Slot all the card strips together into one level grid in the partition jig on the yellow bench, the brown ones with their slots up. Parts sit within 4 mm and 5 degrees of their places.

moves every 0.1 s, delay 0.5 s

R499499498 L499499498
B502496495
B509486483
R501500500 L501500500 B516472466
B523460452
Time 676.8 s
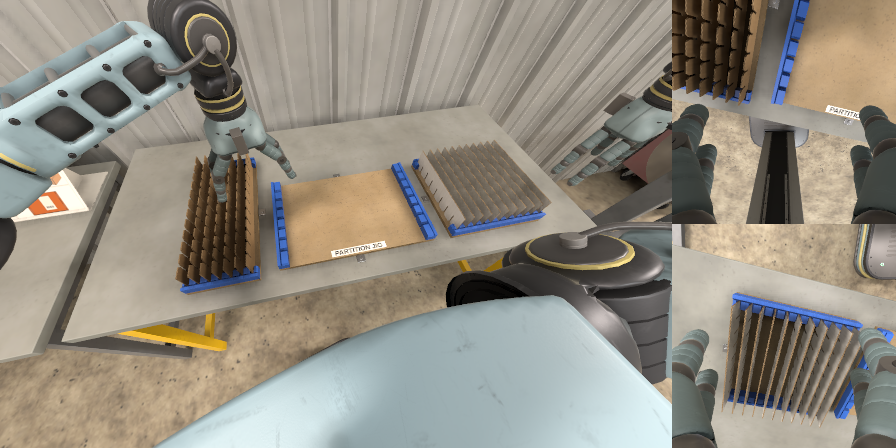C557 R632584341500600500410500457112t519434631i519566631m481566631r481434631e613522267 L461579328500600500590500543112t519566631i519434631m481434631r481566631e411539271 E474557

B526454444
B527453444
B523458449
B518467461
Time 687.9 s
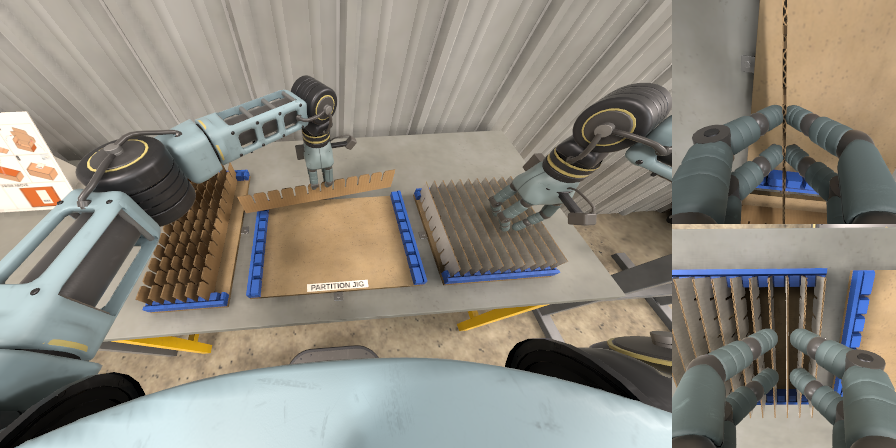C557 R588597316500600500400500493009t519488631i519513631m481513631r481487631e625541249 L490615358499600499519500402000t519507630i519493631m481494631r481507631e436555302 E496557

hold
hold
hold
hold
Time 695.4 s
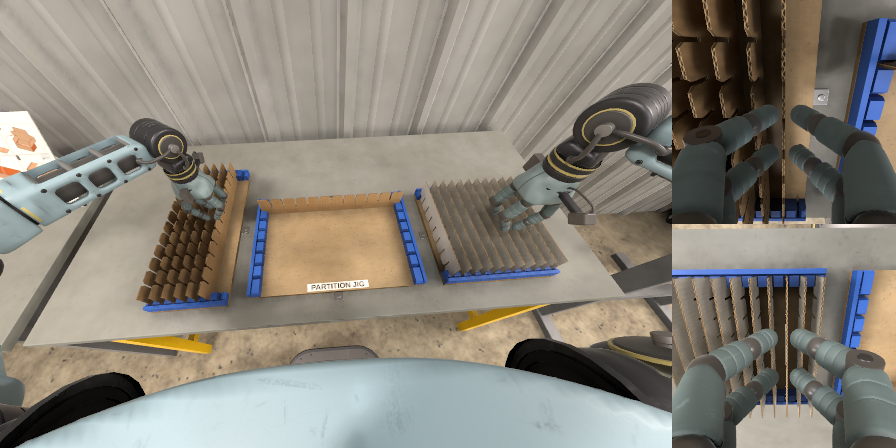C557 R588597316500600500400500493009t519488631i519513631m481513631r481487631e625541249 L417625342500600500600500507009t519513631i519488631m481488631r481512631e384558273 E496557

Lt500501500i500499500m500499500
R500500499 Lt500498499i500503499m500503499r500498499
Lt500493496i500510495m500510495r500491495
Lt500488494i500518491m500518491r500485491
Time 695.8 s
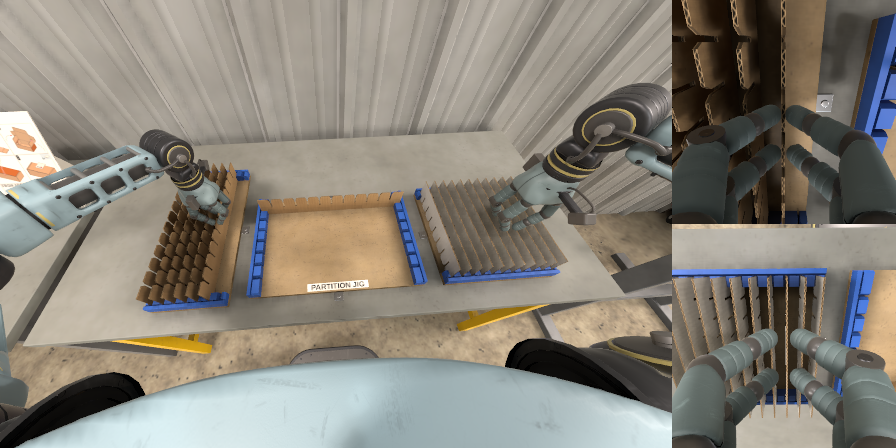C557 R588597316500600500400500493009t519488631i519513631m481513631r481487631e625541249 L417630342500600500600500507001t519508631i519490631m481491631r481509631e385560274 E496557

L500499499t500487494i500519490m500519490r500483491
L500492499
L500484499
L501471499500501500500
L504461499500502500500
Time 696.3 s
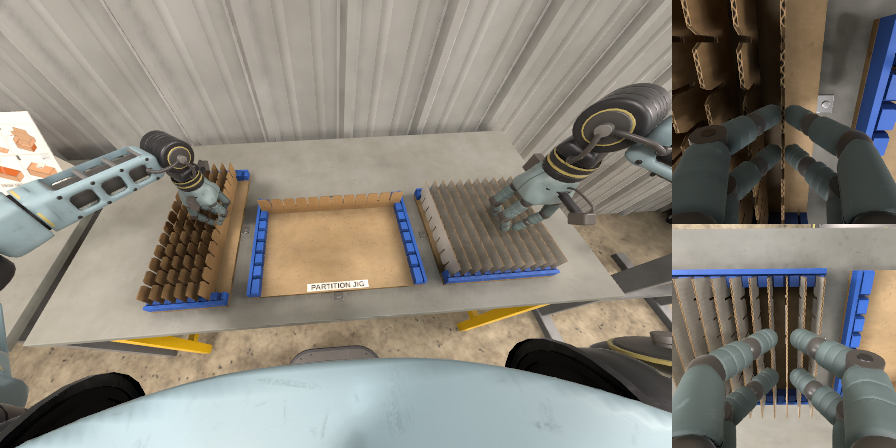C557 R588597316500600500400500493009t519488631i519513631m481513631r481487631e625541249 L417630342500600500600500507000t519507631i519491631m481491631r481507631e385560274 E496557

L512455500500507500500
L521458501499512500500e506484511
L531468503499517500500
L537480504500520500500
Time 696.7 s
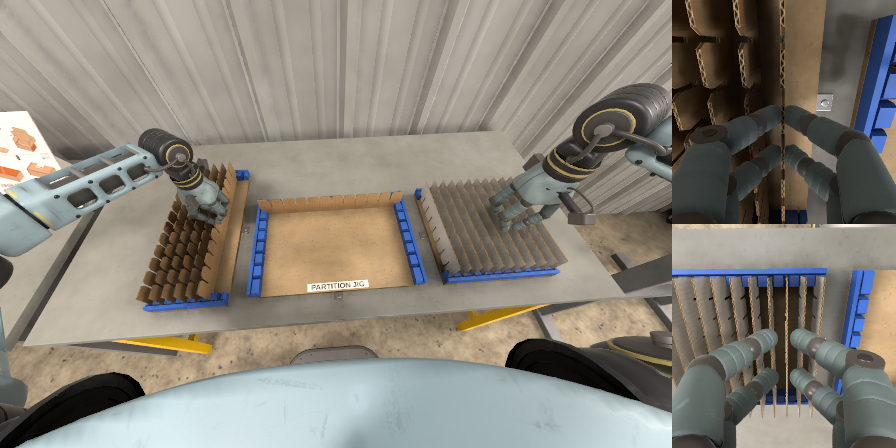C557 R588597316500600500400500493009t519488631i519513631m481513631r481487631e625541249 L417628342500600500600500507000t519506630i519492630m481492630r481506630e385559273 E496557

L540490504500522500500
L541496503500524500500
L542499503500524500500
L542500503500524500500
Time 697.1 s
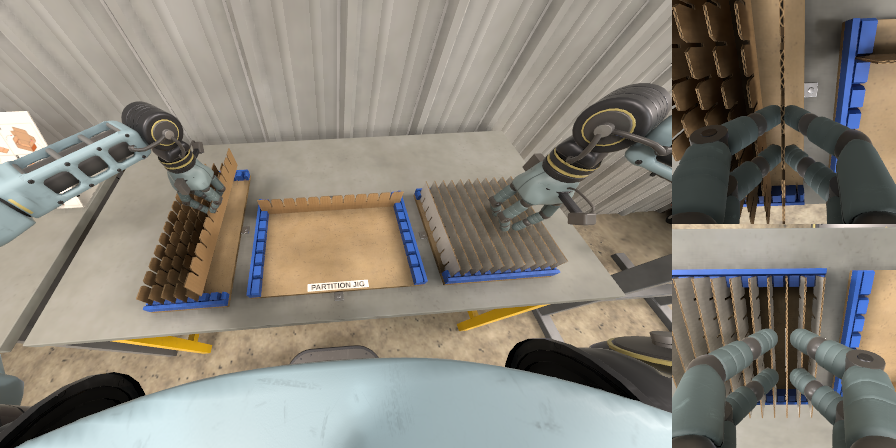C557 R588597316500600500400500493009t519488631i519513631m481513631r481487631e625541249 L421615342500600500600500500000t519506630i519492630m481493630r481506630e385555274 E496557

L542500503500524499500
L542499503500524499500
L542499504500524499500
L542499504500524500500
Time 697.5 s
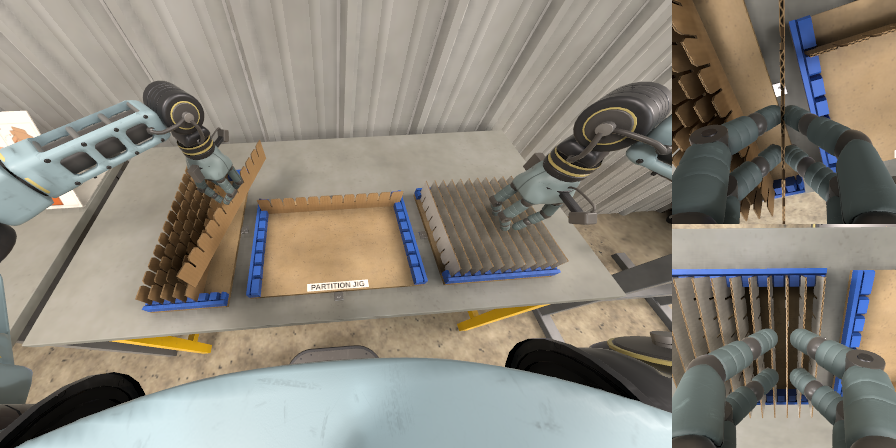C557 R588597316500600500400500493009t519488631i519513631m481513631r481487631e625541249 L434609344500600500597500474000t519506630i519492630m481493630r481506630e390553281 E496557

L541500504500524500500
L541499503501523500500
L541499503501523499500
L541499503501524499500
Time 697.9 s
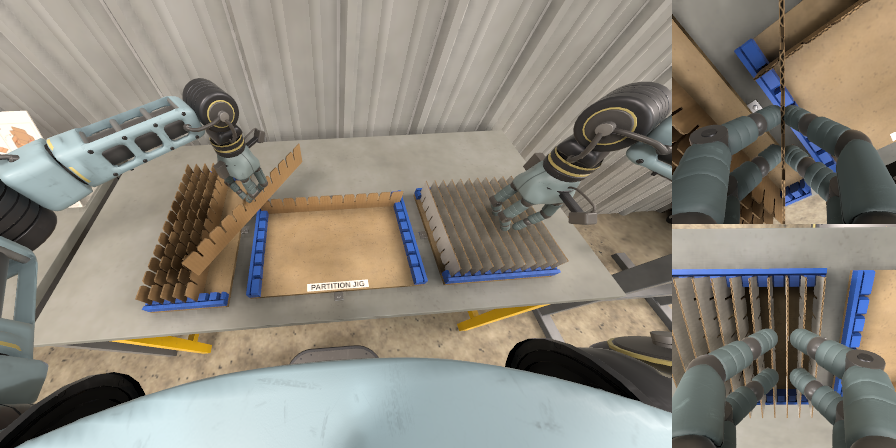C557 R588597316500600500400500493009t519488631i519513631m481513631r481487631e625541249 L449609345500600500585500447000t519506630i519492630m481493630r481506630e398553288 E496557

L541500504500524499500
L541500504500524500500
L541500504500524500500
L541501503501523499500
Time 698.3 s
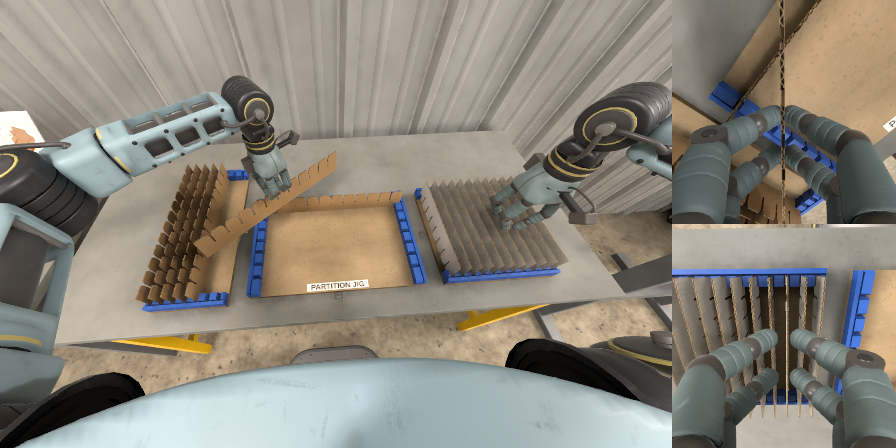C557 R588597316500600500400500493009t519488631i519513631m481513631r481487631e625541249 L463609347499600499566500425000t519506630i519492630m481493630r481506630e408553294 E496557

L538508502501522499500
L534516502501519499500
L526524502501515500500
L518527501501511500500
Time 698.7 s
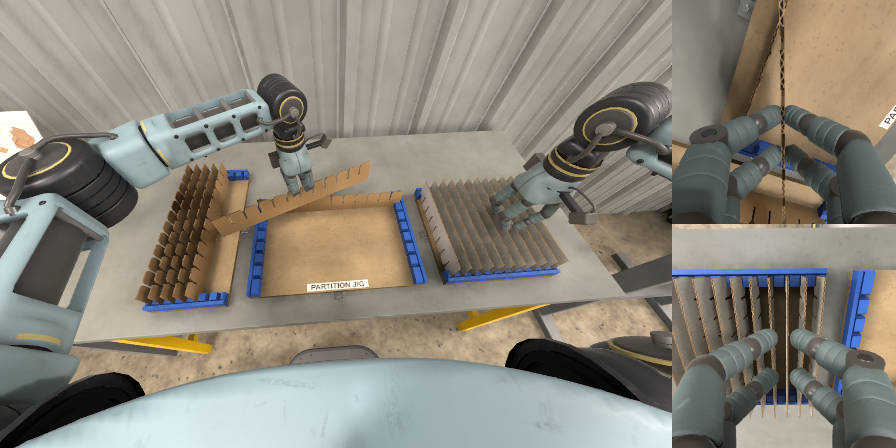C557 R588597316500600500400500493009t519488631i519513631m481513631r481487631e625541249 L478609348500600499542500409000t519506630i519492630m481493630r481506630e420553299 E496557

L509524500
L503518499
hold
L499504498500500499500
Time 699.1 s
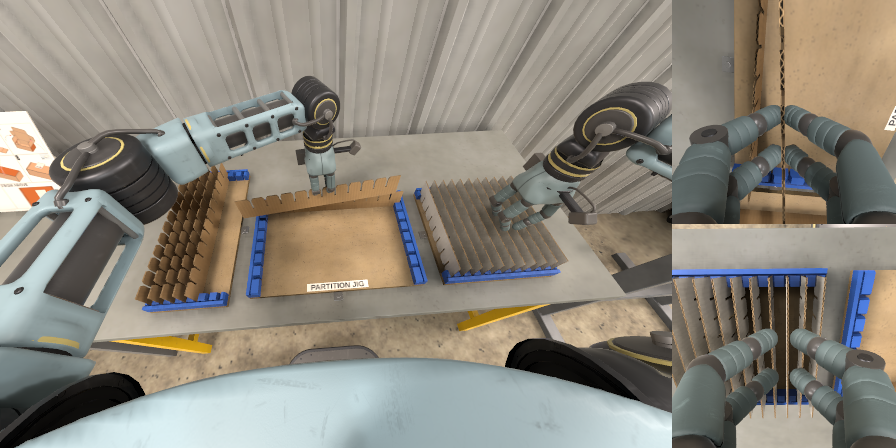C557 R588597316500600500400500493009t519488631i519513631m481513631r481487631e625541249 L492612350500600500517500401000t519506630i519492630m481493630r481506630e432554302 E496557

L499500499
hold
hold
hold
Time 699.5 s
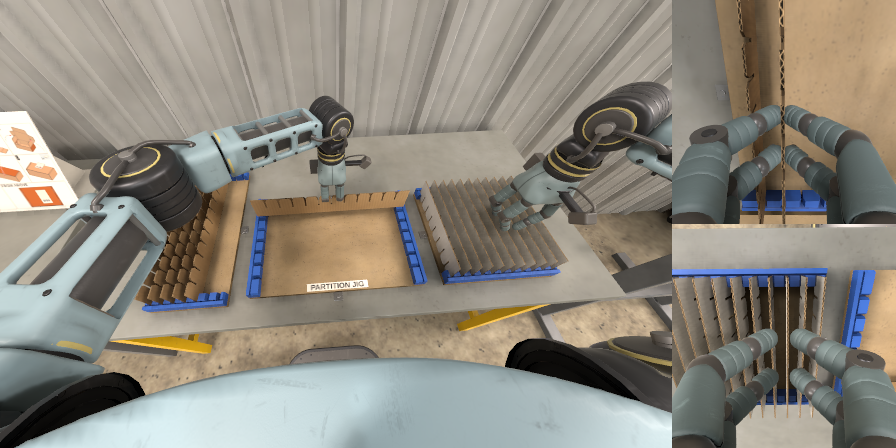C557 R588597316500600500400500493009t519488631i519513631m481513631r481487631e625541249 L497620350499600500507500400000t519506630i519492630m481493630r481506630e438558301 E496557

hold
L498499498
hold
hold
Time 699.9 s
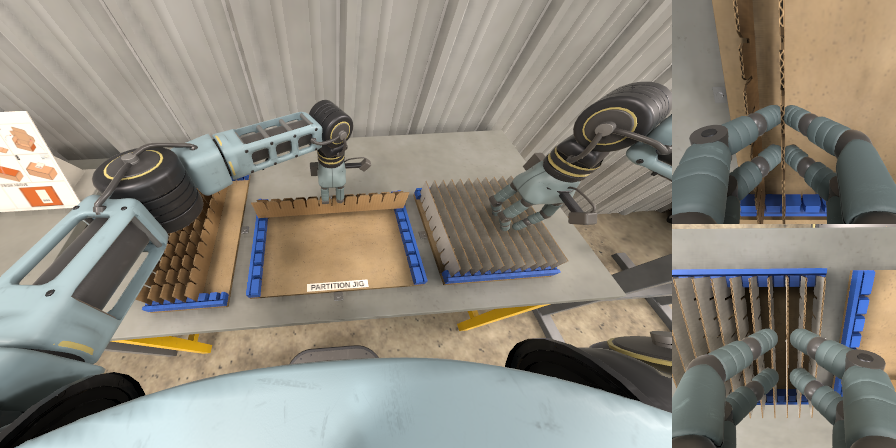C557 R588597316500600500400500493009t519488631i519513631m481513631r481487631e625541249 L497621350500600500507500400000t519506630i519492630m481493630r481506630e438558301 E496557

L498499499
hold
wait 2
L499500499500501500500
L499501499
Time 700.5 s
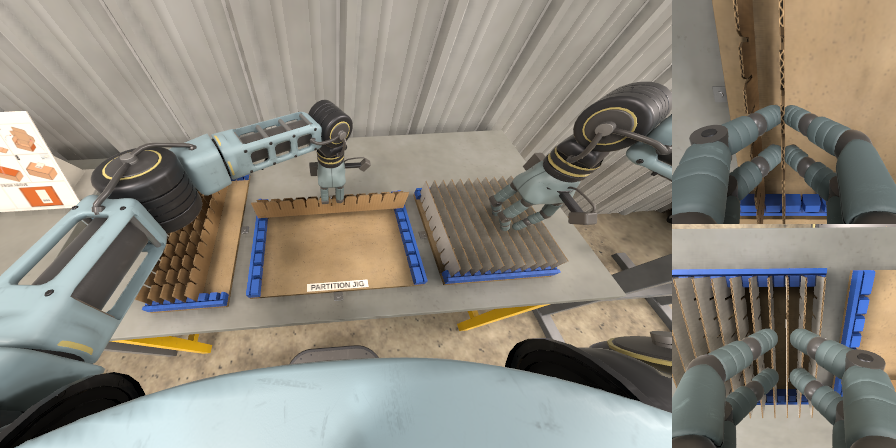C557 R588597316500600500400500493009t519488631i519513631m481513631r481487631e625541249 L496621350500600500507500400000t519506630i519492630m481493630r481506630e437558301 E496557

L499504499
L499506499
L499509499
L499511498
L499513498
L499514498
L499513499t500489495i500519490
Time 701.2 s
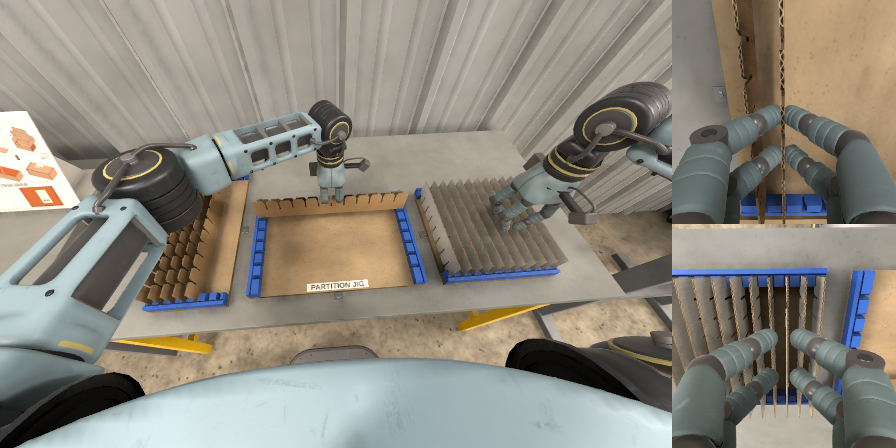C557 R588597316500600500400500493009t519488631i519513631m481513631r481487631e625541249 L496622350500600500506500400000t519506630i519492630m481493630r481506630e438559301 E496557

L498512499
L497508499
hold
L498501500
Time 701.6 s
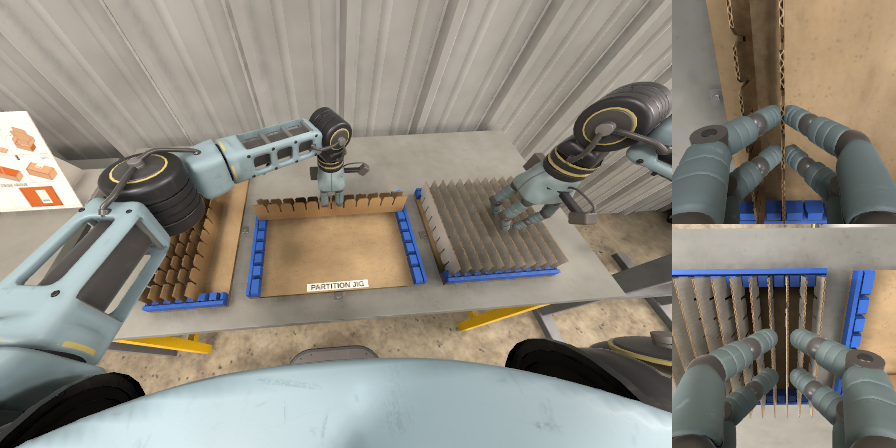C557 R588597316500600500400500493009t519488631i519513631m481513631r481487631e625541249 L496626350500600500506500400000t519506630i519492630m481493630r481506630e438560301 E496557

hold
hold
Lt500492496i500514493m500514493r500488494
L498498499t500497499i500505498m500505498r500496498
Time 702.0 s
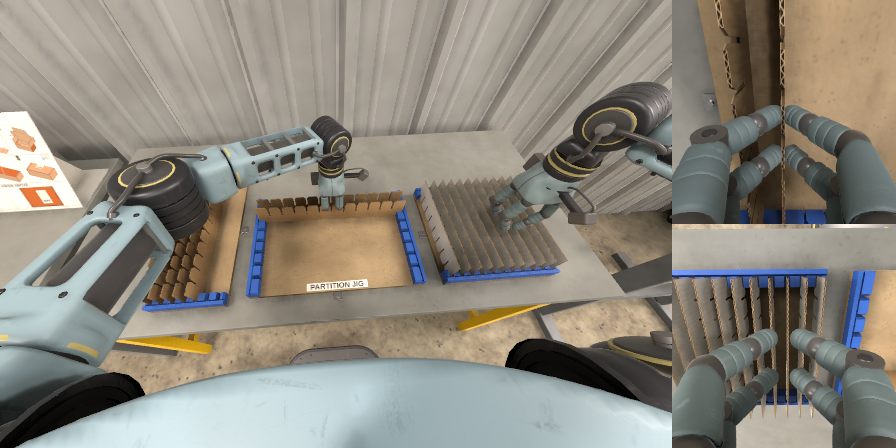C557 R588597316499600500400499493009t519488631i519513631m481513631r481487631e624541249 L496630350500600500506500400000t519506630i519492630m481493630r481506630e439562301 E496557

Lt500501500i500499500m500499500r500501500
Lt500503500i500497500m500497500r500503500
L499499498t500505500i500495500m500495500r500505500
Lt500508500i500493500m500493500r500508500
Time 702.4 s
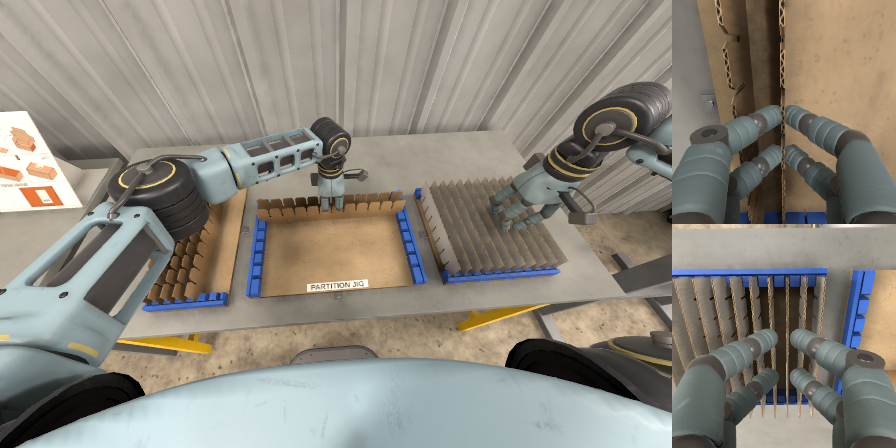C557 R588597316500600500400499493009t519488631i519513631m481513631r481487631e625541249 L496630350500600500506500400000t519506630i519492630m481493630r481506630e439562301 E496557

Li500495500m500495500r500506500
L499498499
L499494499
L499488499
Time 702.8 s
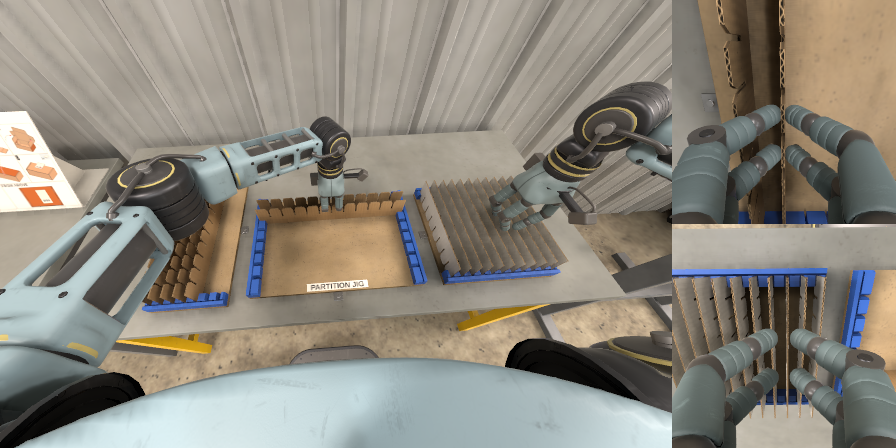C557 R588597316499600500400499493009t519488631i519513631m481513631r481487631e625541249 L496630350500600500506500400002t519508631i519490631m481490631r481509630e439562301 E496557

L496480498500499500500
L492474498500497500500
L482474497500491500500
L473479496500486500500
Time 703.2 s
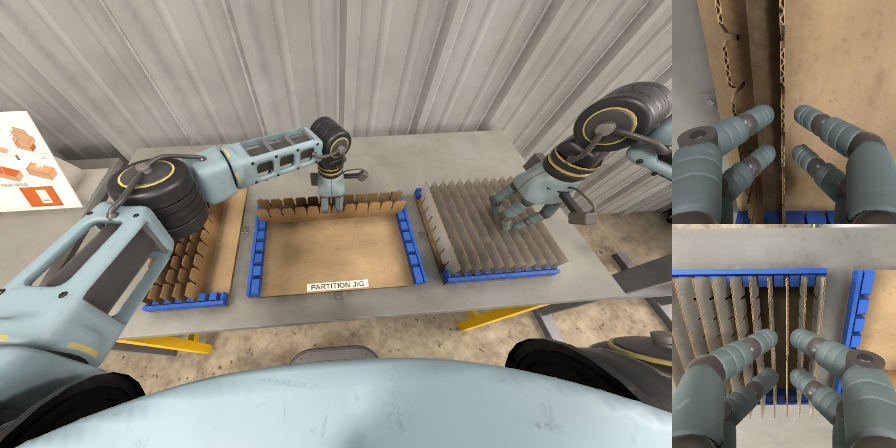C557 R588597316500600500400500493009t519488631i519513631m481513631r481487631e625541249 L496630350500600500506500400015t519515631i519485631m481485631r481515630e439562301 E496557

L464487495500481500500
L458494494500479500500t500497500i500503500m500503500r500497500
L455498494500477500500t500497499i500504499m500505499r500496499
L454500493499477500500t500497500i500503500m500502500r500497500
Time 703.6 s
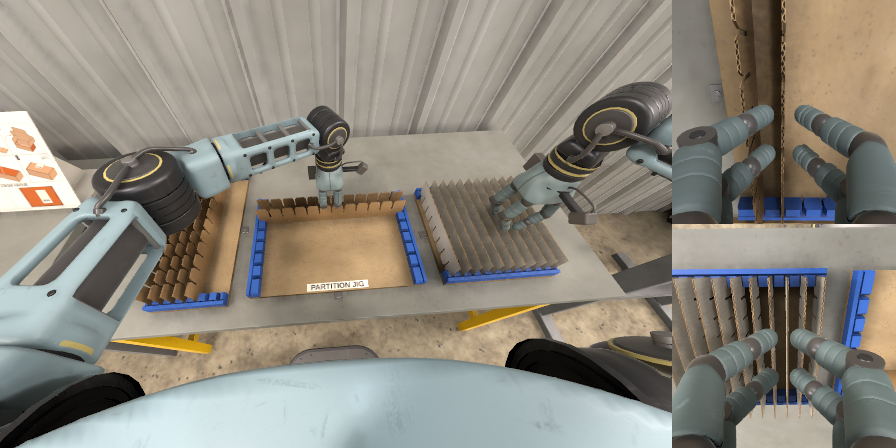C557 R588597316499600500400499493009t519488631i519513631m481513631r481487631e625541249 L495623350500600500508500400015t519516631i519484631m481485631r481515630e437560301 E496557

L454500494499476500500t500497499i500505499m500505499r500495499
L454500494499476500500t500501501i500499501m500499501r500502501
L454500494500476501500t500496499i500506498m500507498r500494498
L454499494500477501500t500501501i500499501m500498501r500502501
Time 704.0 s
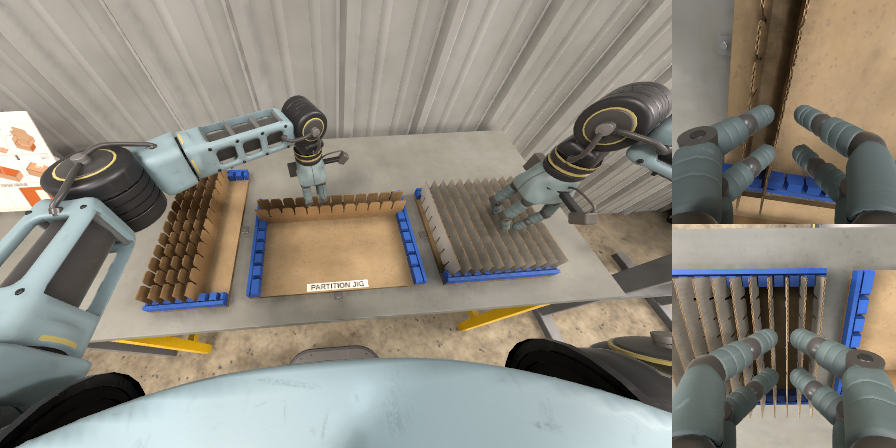C557 R588597316499600500400499493009t519488631i519513631m481513631r481487631e625541249 L483618349500600500530500405013t519514631i519485631m481486631r481514630e425557300 E496557

L454499494500477500500i500499501r500501501
L455499494500476500500
L455500494500476500500
L455500494500476500500
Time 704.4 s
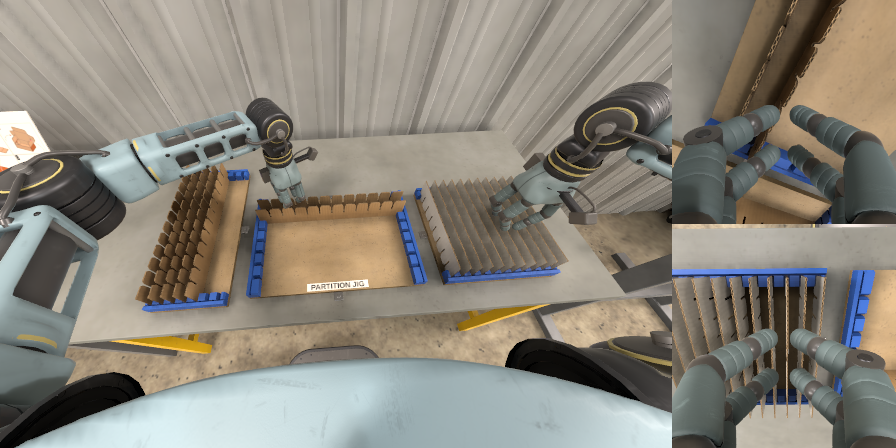C557 R588597316499600500400499493009t519488631i519513631m481513631r481487631e625541249 L467619347501600500556500417008t519512631i519489630m481489630r481512630e412557296 E496557

L454500494499477500500
L454500493499477500500
L454500494499477501500
L455500494500476501500
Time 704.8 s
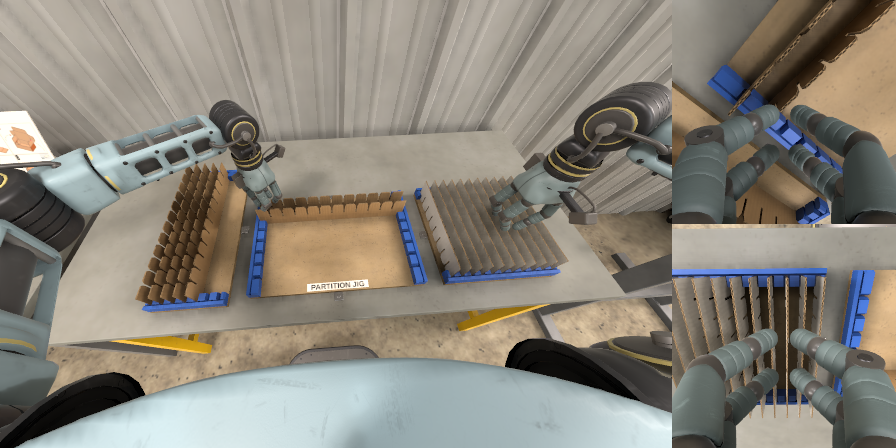C557 R588597316499600500400499493009t519488631i519513631m481513631r481487631e625541249 L452618346500600500577500436008t519513631i519488631m481488631r481512631e401557290 E496557

L455499494500476501500
L456500494500477500500
L458504494500478500500
L462509495500481500500
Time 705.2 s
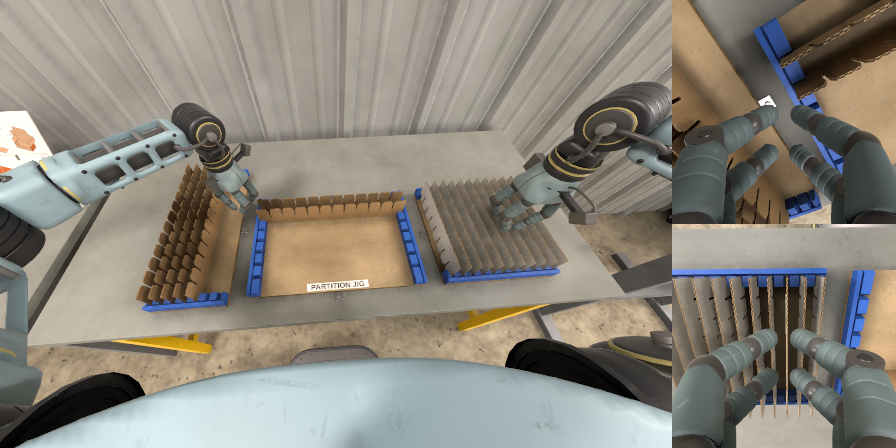C557 R588597316499600500400499493009t519488631i519513631m481513631r481487631e625541249 L436619344501600500592499461008t519513631i519488631m481488631r481512631e392557283 E496557

L471511496500485501500
L480510497500489501500
L490506498
L495503498
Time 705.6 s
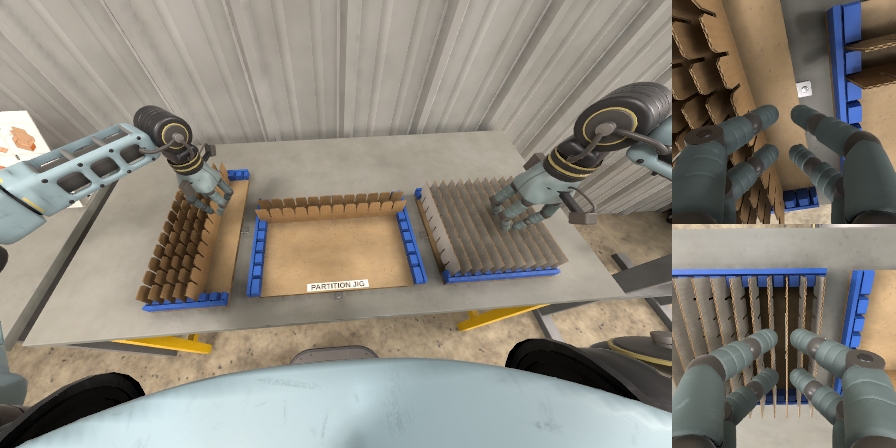C557 R588597316500600500400499493009t519488631i519513631m481513631r481487631e625541249 L420619342500600500599500488008t519513631i519488631m481488631r481512631e386556276 E496557

hold
hold
hold
hold
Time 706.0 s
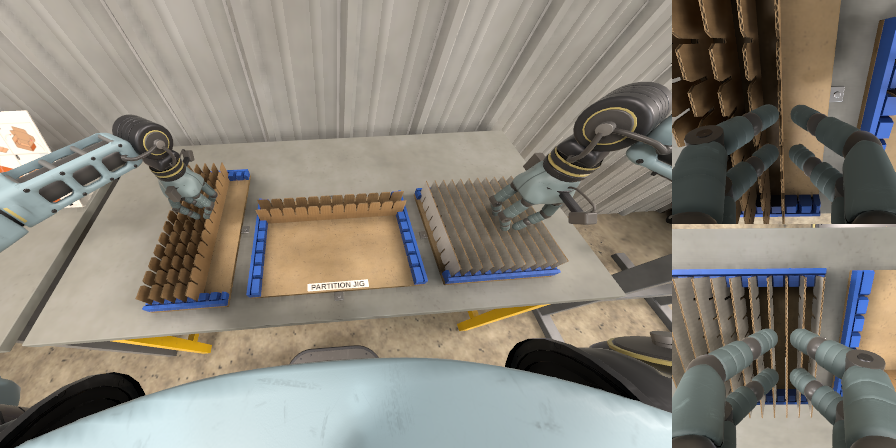C557 R588597316500600500400500493009t519488631i519513631m481513631r481487631e625541249 L411622341500600500600500506008t519513631i519488631m481488631r481512631e383557271 E496557

hold
L501499499
L501500500
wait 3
L500507498
L501514498e502500503
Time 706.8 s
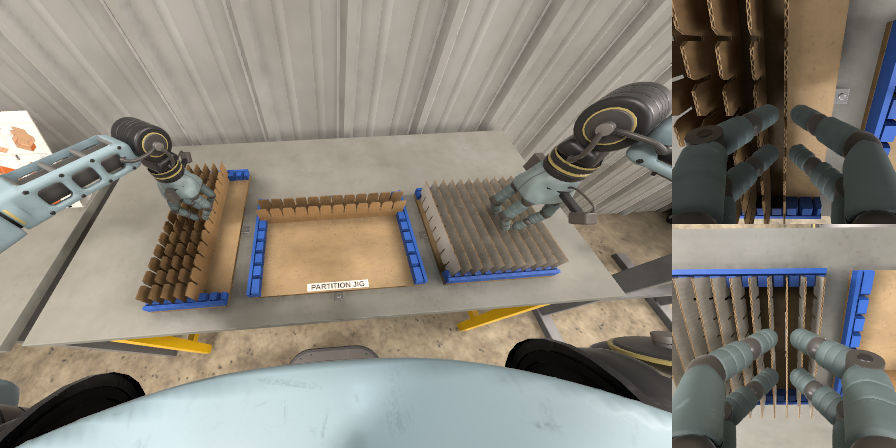C557 R588597316500600500400500493009t519488631i519513631m481513631r481487631e625541249 L410623341500600500600500507008t519513631i519488631m481488631r481512631e382557271 E496557

L501519499e503504503
L500517500t500495500i500505500m500505500r500495500e503503504
L500512499
L499506499t500495500i500505500m500505500r500495500
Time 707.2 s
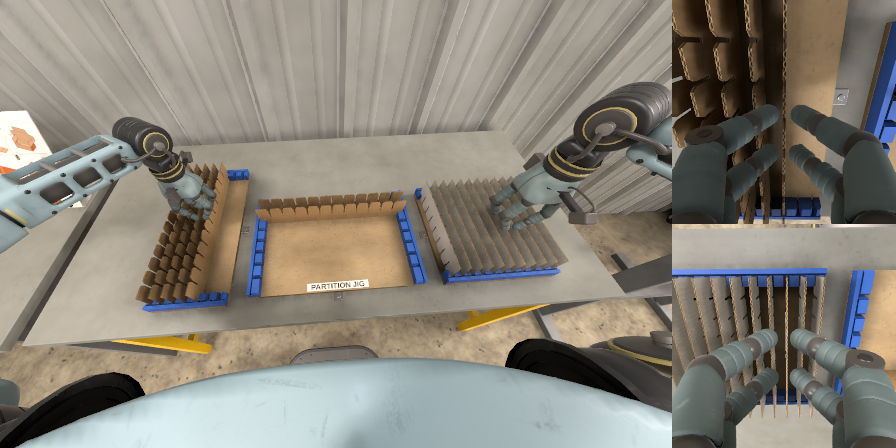C557 R588597316500600500400500493009t519488631i519513631m481513631r481487631e625541249 L410623342500600500600500507008t519513631i519488631m481488631r481512631e383557271 E496557

Lt500495500i500505500m500505500r500495500
Lt500497499i500505498m500504498r500496498
Lt500493496i500512494m500511494r500489494
Lt500488493i500519489m500518490r500482490
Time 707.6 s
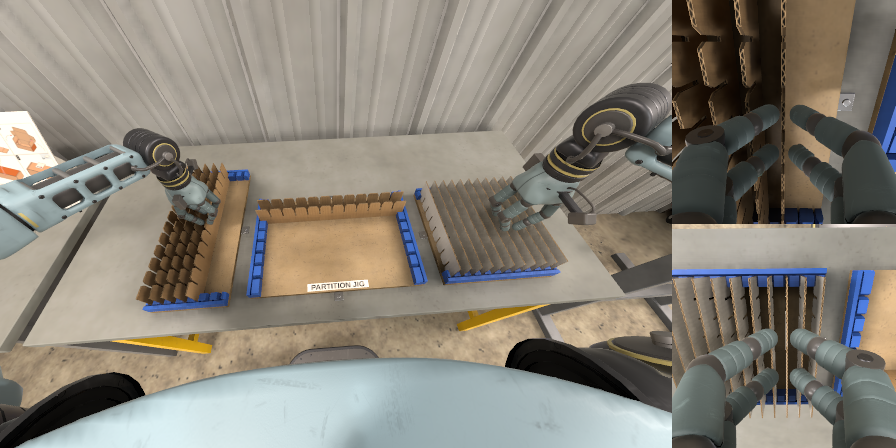C557 R588597316500600500400500493009t519488631i519513631m481513631r481487631e625541249 L410629341500600500600500507005t519511631i519490631m481489631r481511631e383558272 E496557

Li500519489m500518490r500482490
L500498499
L500492499
L500483499
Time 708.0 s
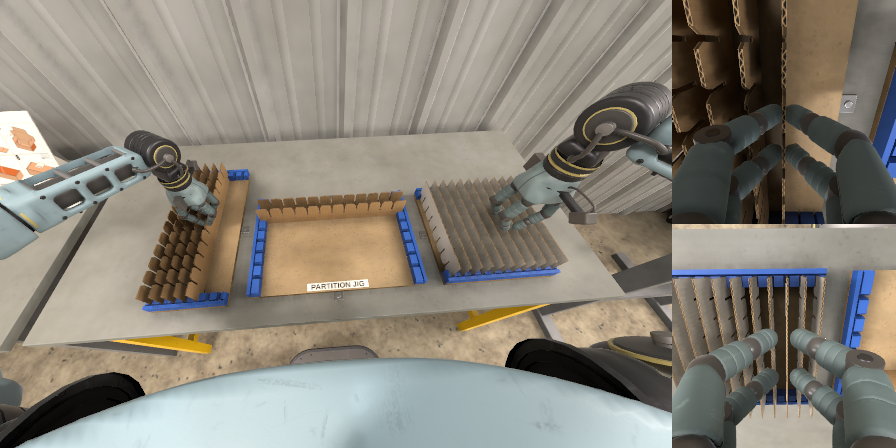C557 R588597316500600500400500493009t519488631i519513631m481513631r481487631e625541249 L410630342500600500600500507000t519508632i519492632m481492631r481508631e383558272 E496557

L502470499500501500500
L505460499500503500500
L514455499500507500500
L524458499500512500500
L534469499500518500500
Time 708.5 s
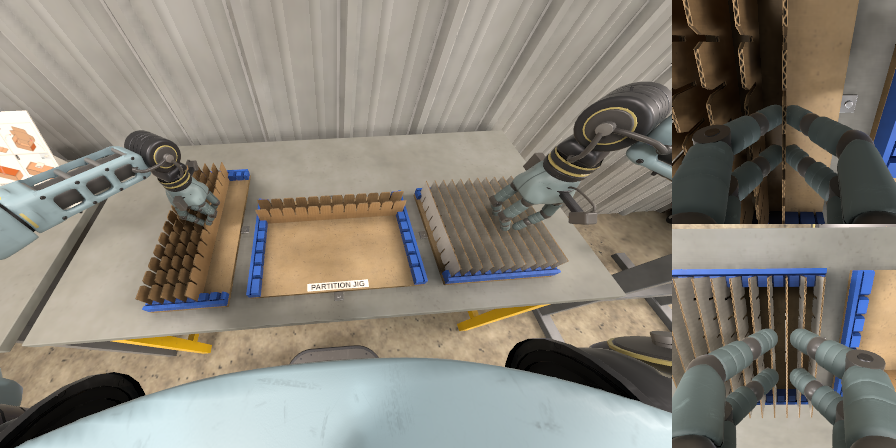C557 R588597316500600500400500493009t519488631i519513631m481513631r481487631e625541249 L410629341500600500600500507000t519507630i519493631m481493630r481507630e383558272 E496557

L541480499500521500500
L545491499500523500500
L546497499500524500500
L546499499499524499500
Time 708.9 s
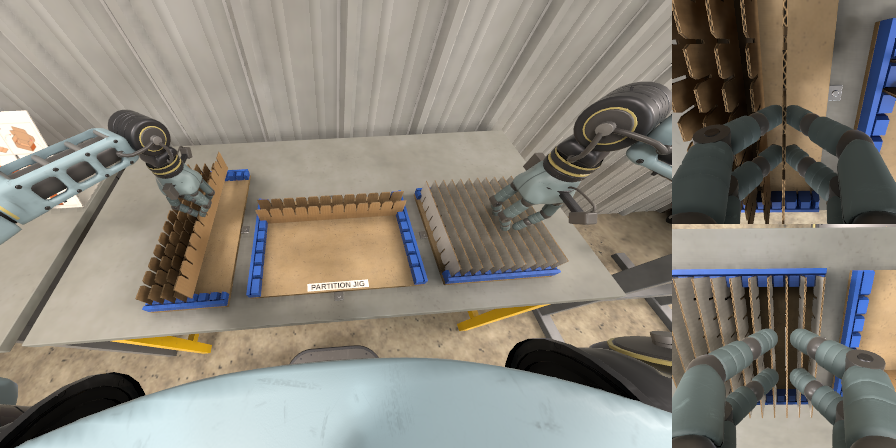C557 R588597316500600500400500493009t519488631i519513631m481513631r481487631e625541249 L412617342500600500600500504000t519507630i519493631m481493630r481507630e382555271 E496557

L546500499499524499500
L547500499500524499500
L547500499500524500500
L547499499500524500500
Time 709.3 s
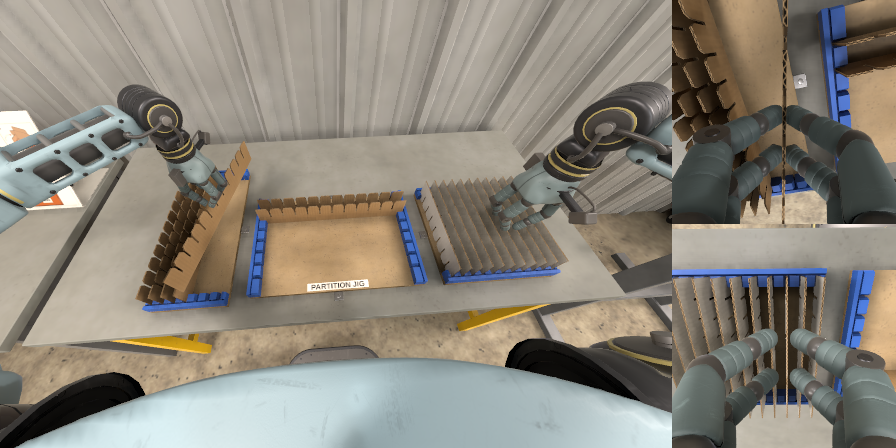C557 R588597316500600500400500493009t519488631i519513631m481513631r481487631e625541249 L425609341499600501598501481000t519507630i519493631m481493630r481507630e385553276 E496557

L546499499500524500500
L546499500500524499500
L546500499500524499500
L546500499500525499500e530496518
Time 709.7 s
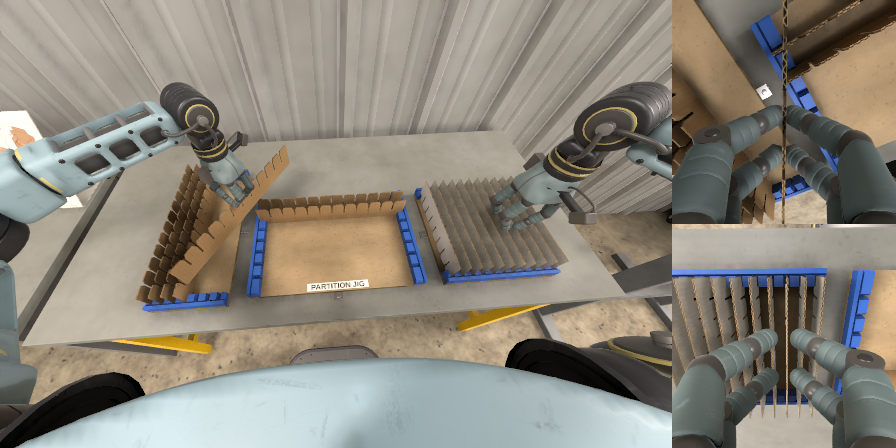C557 R588597316500600500400500493009t519488631i519513631m481513631r481487631e625541249 L441609341500600500588500453000t519507630i519493631m481493630r481507630e392553283 E496557

L546500499501524499500e533497518
L545499499501524499500
L545499499501524499500
L545500499500524500500
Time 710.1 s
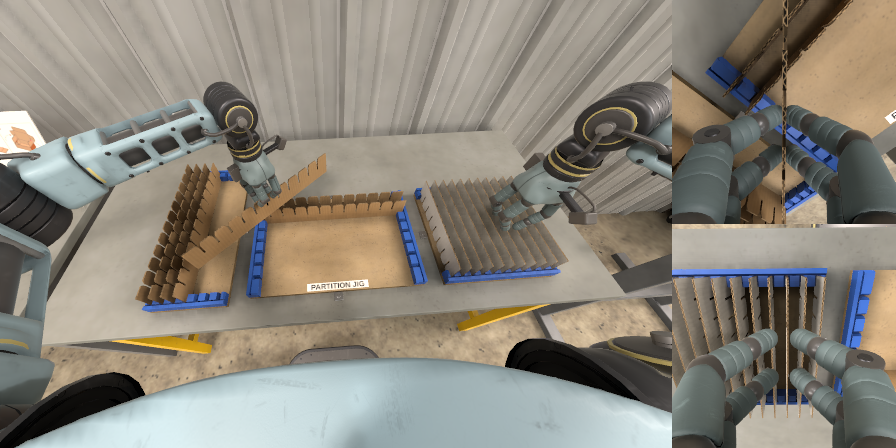C557 R588597316500600500400500493009t519488631i519513631m481513631r481487631e625541249 L458609341499600500571500430000t519507630i519493631m481493630r481507630e401554290 E496557

L544501499500524500500
L541508499500522500500
L535516499501519499500
L526524499501513499500
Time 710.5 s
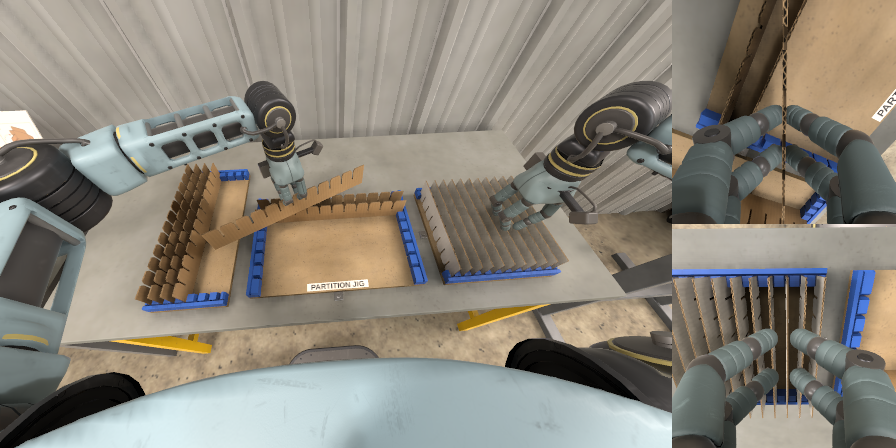C557 R588597316500600500400500493009t519488631i519513631m481513631r481487631e625541249 L474609341500600500547500412000t519507630i519493631m481493630r481507630e412553296 E496557

L516527499501509499500
L507524499
L502518499
hold
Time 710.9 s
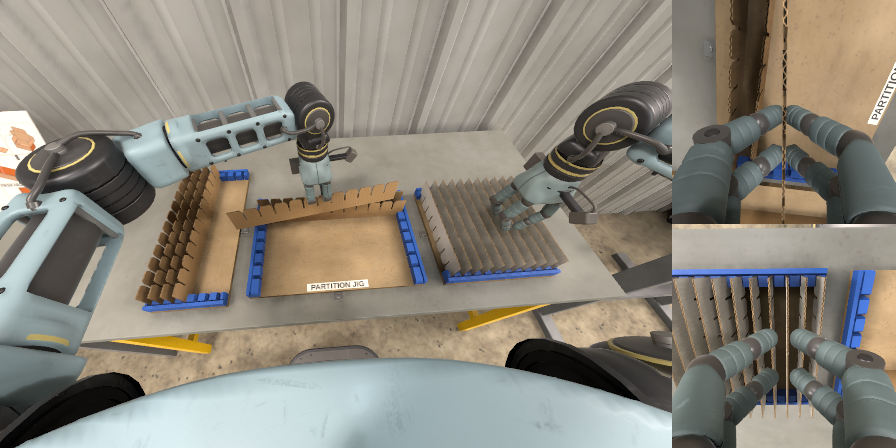C557 R588597316500600500400500493009t519488631i519513631m481513631r481487631e625541249 L490610341499600499520500402000t519507630i519493631m481493630r481507630e425553301 E496557

L499504498
hold
hold
hold
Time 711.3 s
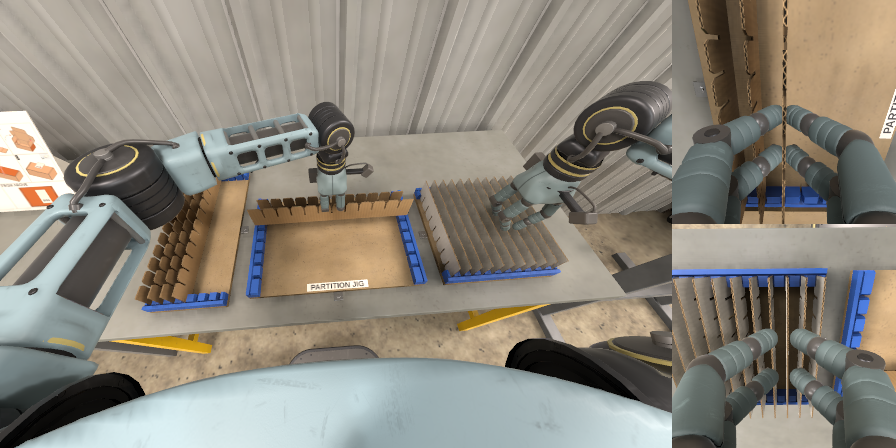C557 R588597316500600500400500493009t519488631i519513631m481513631r481487631e625541249 L497618341500600500507500400000t519507630i519493631m481493630r481507630e432557301 E496557

hold
hold
L498499499
hold
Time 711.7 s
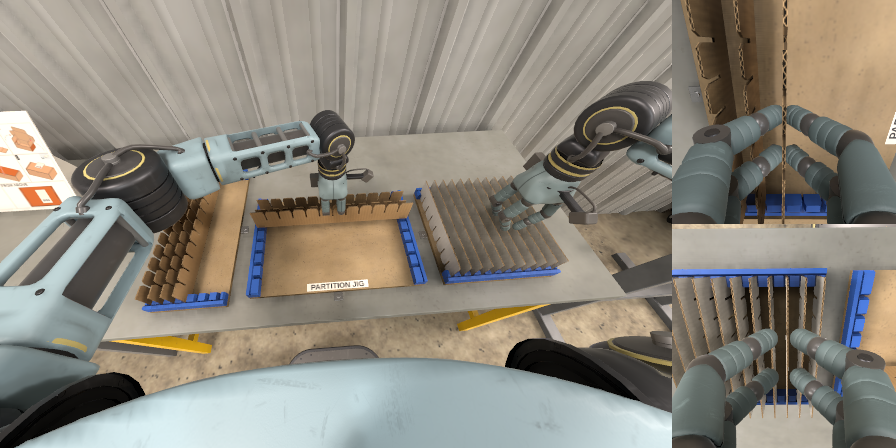C557 R588597316500600500400500493009t519488631i519513631m481513631r481487631e625541249 L497621341500600500507500400000t519507630i519493631m481493630r481507630e432558301 E496557

L498499499
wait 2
L499503499
L499507499
L499510499
L499511499
L499513499
L500515499500500500500
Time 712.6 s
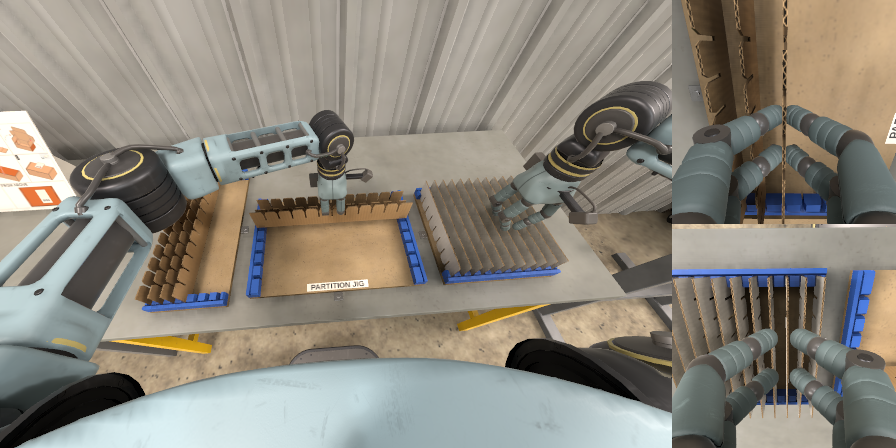C557 R588597316500600500400500493009t519488631i519513631m481513631r481487631e625541249 L497621341500600500507500400000t519507630i519493631m481493630r481507630e432558301 E496557

L499514499
L498512499
L497508499
hold
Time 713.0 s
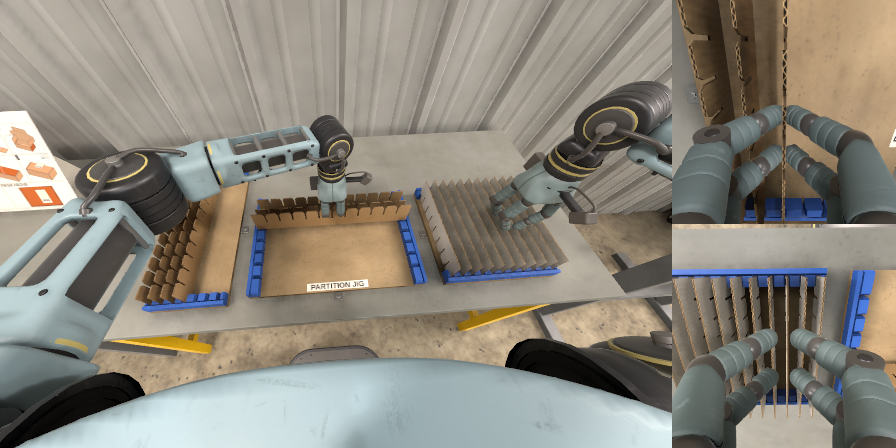C557 R588597316500600500400500493009t519488631i519513631m481513631r481487631e625541249 L497624341500600500507500400000t519507630i519493631m481493630r481507630e432560301 E496557

hold
hold
L499498498t500492496i500514493m500513494r500487494
Lt500497499i500505498m500504498r500495498
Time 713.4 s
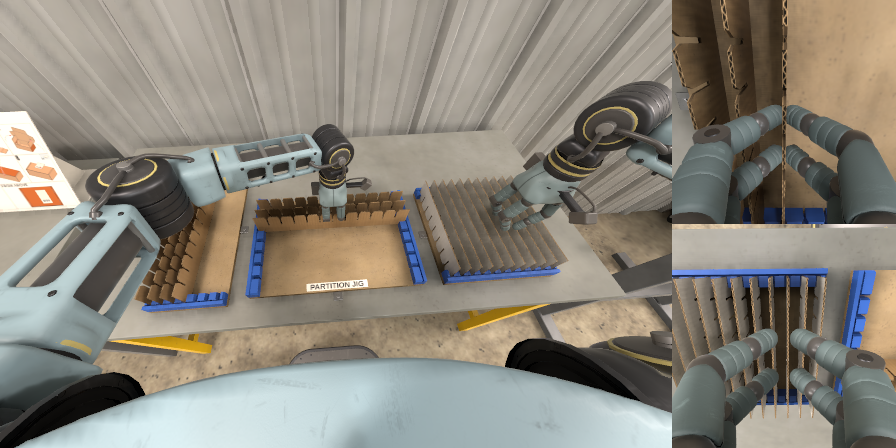C557 R588597316499600500400499493009t519488631i519513631m481513631r481487631e624541249 L497629342499600500507500400000t519507630i519493631m481493630r481507630e433562301 E496557

Lt500501500i500499500m500499500r500501500
Lt500503500i500497500m500497500r500503500
L499499499t500505500i500495500m500495500r500505500
Lt500507500i500492500m500493500r500507500
Li500494500
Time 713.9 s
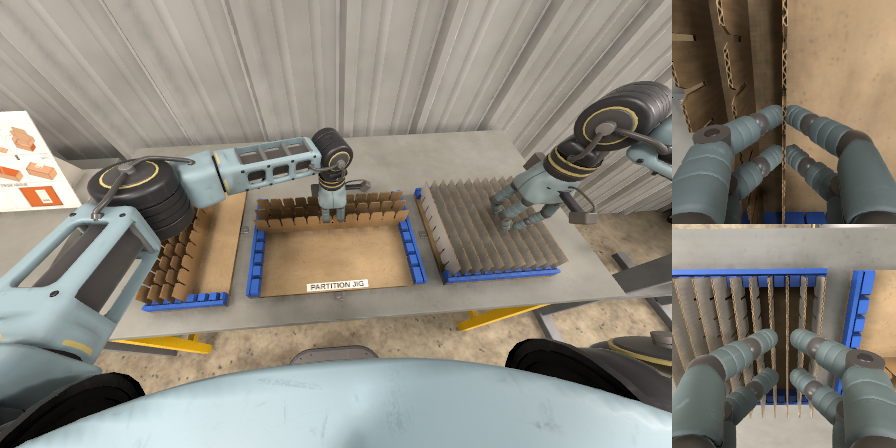C557 R588597316500600500400499493009t519488631i519513631m481513631r481487631e625541249 L497630341500600500507500400000t519507630i519493631m481493630r481507630e433562301 E496557

L499498499
L499494499
L499489499
L496480499500498500500
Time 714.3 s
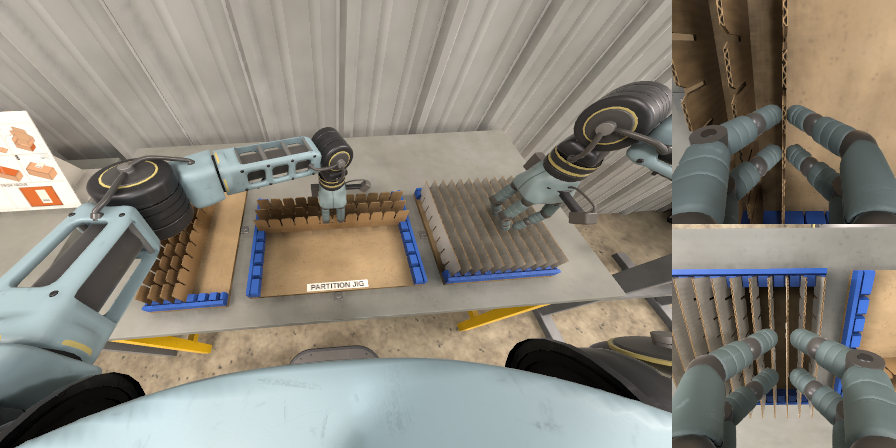C557 R588597316500600500400499493009t519488631i519513631m481513631r481487631e625541249 L497630341500600500507500400004t519510631i519490631m481490631r481510631e433562301 E496557

L491474498500496500500
L481474499500491500500
L471479498500487500500
L461487499500482500500
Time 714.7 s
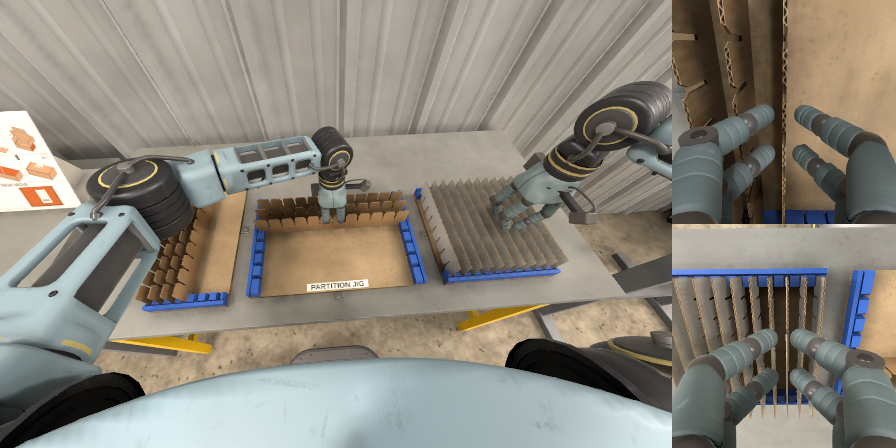C557 R588597316500600500400500493009t519488631i519513631m481513631r481487631e625541249 L497629341500600500507500400015t519516631i519485631m481485631r481515631e433562301 E496557

L454494498500479500500t500497500i500503500m500503500r500497500
L451498498499477500500t500497499i500505498m500505498r500495498
L450500498499477500500t500497500i500503500m500503500r500497500
L451500499500476501500t500497499i500506498m500505498r500495498
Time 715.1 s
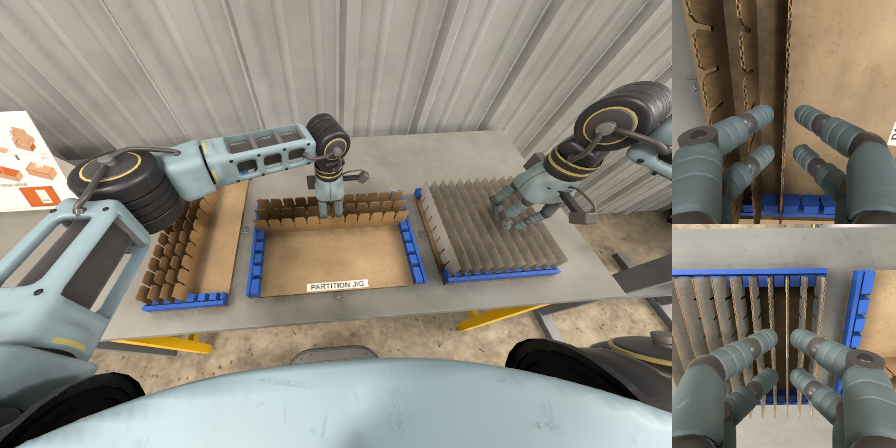C557 R588597316499600500400499493009t519488631i519513631m481513631r481487631e625541249 L495622341500600500511500401015t519516631i519484631m481484631r481516631e430558301 E496557

L451500499500476501500t500500501i500500501m500500501r500500501
L450499498500476501500t500497499i500505498m500505498r500495498
L450499498500477500500t500502501i500498501m500497501r500502501
L450499498500477500500t500501500m500498501
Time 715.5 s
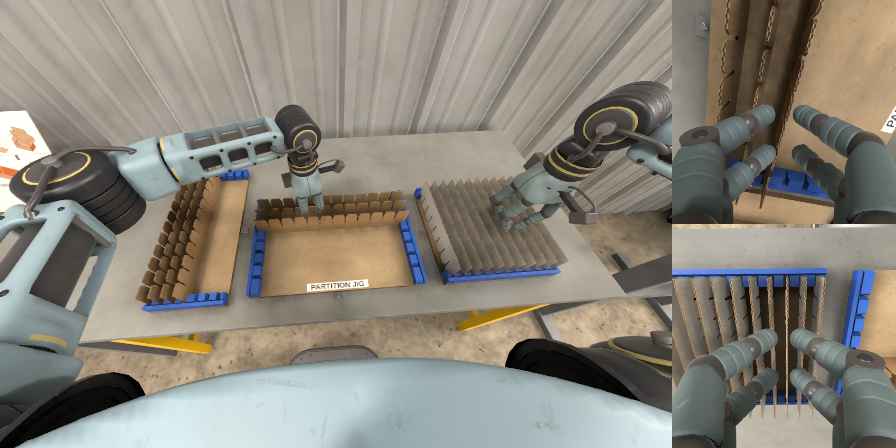C557 R588597316499600500400499493009t519488631i519513631m481513631r481487631e625541249 L480618341500600500534500406011t519514631i519486631m481486631r481514631e417557298 E496557

L450500498500477500500
L450500498500476500500m500499501
L450500499500476500500
L451500499500477500500
